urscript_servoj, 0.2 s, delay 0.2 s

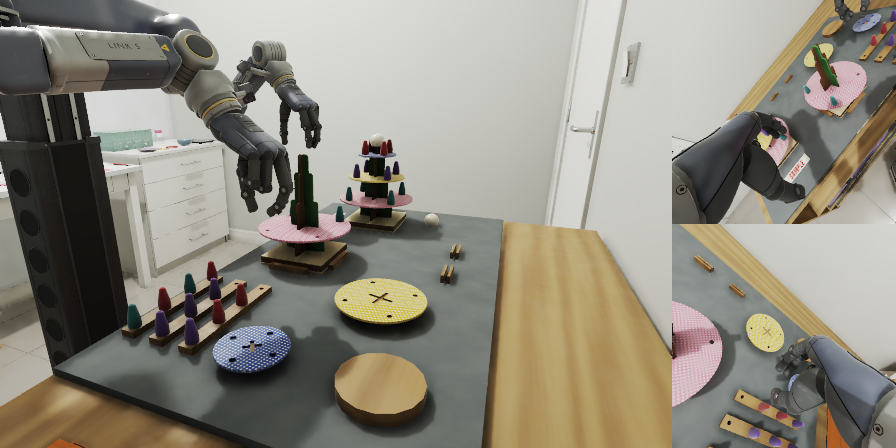R joints 31 85 -88 110 49 -89 78, 482 -81 167, 0 -5 -100, 100 -2 0, 24, tips 15 27 125, 24 66 126, 6 66 126, -10 40 66, -21 40 60. L joints 103 70 -66 130 87 -84 3, 334 308 220, 0 0 -100, -94 33 0, 81, tips 15 1 124, 23 -95 125, 6 -95 125, -10 -41 66, -22 -39 59. Torso joints 563. Base. Camera 822 -595 326, -38 88 -30, 92 39 0
servoj([0.5385, 1.4879, -1.5434, 1.9134, 0.8551, -1.5502, 1.3671]) # right
rq_move(192) # right
set_thumb([0.015, 0.027, 0.125]) # right
set_index([0.024, 0.066, 0.126]) # right
set_middle([0.006, 0.066, 0.126]) # right
set_ring([-0.010, 0.040, 0.066]) # right
set_little([-0.021, 0.040, 0.060]) # right
servoj([1.7905, 1.2145, -1.1450, 2.2733, 1.5148, -1.4744, 0.0507]) # left
rq_move(40) # left
set_thumb([0.015, 0.001, 0.124]) # left
set_index([0.023, -0.095, 0.125]) # left
set_middle([0.006, -0.095, 0.125]) # left
set_ring([-0.010, -0.041, 0.066]) # left
set_little([-0.022, -0.039, 0.059]) # left
set_torso([0.563])
set_base([0.000, 0.000, 0.0000])

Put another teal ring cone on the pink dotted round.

servoj([0.8205, 1.3833, -1.7297, 2.2359, 0.6904, -1.4537, 1.3926]) # right
servoj([1.7872, 1.2184, -1.1405, 2.2725, 1.5185, -1.4761, 0.0536]) # left
set_thumb([0.015, 0.002, 0.124]) # left
set_index([0.023, -0.095, 0.126]) # left
set_middle([0.005, -0.095, 0.125]) # left
set_little([-0.021, -0.040, 0.059]) # left
set_torso([0.562])
set_base([0.000, 0.000, -0.0001])
